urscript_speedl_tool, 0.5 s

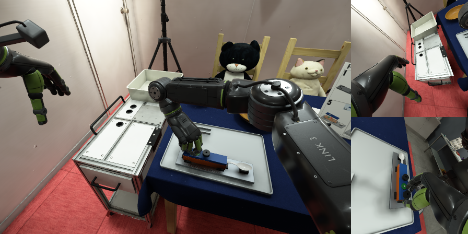R 47 440 370, 1 100 -1, 74 -1 -68, 31, tips 15 24 125, 24 70 126, 6 70 125, -10 41 66, -22 39 59. L -292 222 321, 0 100 0, 12 0 -99, 96, tips 15 12 123, 21 -106 124, 4 -106 125, -13 -107 122, -28 -104 102. Base. Camera 517, 0 63 77, 100 0 0

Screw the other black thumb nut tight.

speedl(in_tool([0.000, 0.000, 0.000, 0.00, 0.00, 0.00]), a=5) # right
rq_move(204) # right
set_thumb([0.000, 0.012, 0.000]) # right
set_index([0.000, -0.012, 0.000]) # right
set_middle([0.000, -0.009, 0.000]) # right
set_ring([0.000, 0.000, 0.000]) # right
set_little([0.000, 0.000, 0.000]) # right
speedl(in_tool([0.001, 0.000, 0.000, 0.00, 0.00, 0.00]), a=5) # left
rq_move(0) # left
set_thumb([0.000, 0.000, 0.000]) # left
set_index([0.000, 0.000, 0.000]) # left
set_middle([0.000, 0.000, 0.000]) # left
set_ring([0.000, 0.000, 0.000]) # left
set_little([0.000, 0.000, 0.000]) # left
set_base([0.000, 0.000, 0.000])
